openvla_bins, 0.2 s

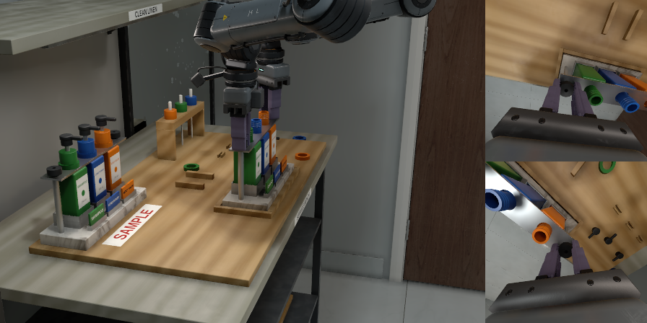R 64 -119 1533, 0 94 34, -59 -27 76, 25. L -3 -40 1321, 1 94 34, 25 -33 91, 25. Base. Camera 580, 0 -94 -34

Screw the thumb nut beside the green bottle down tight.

128 128 128 128 205 156 0 128 128 128 128 205 156 0 128 128 128
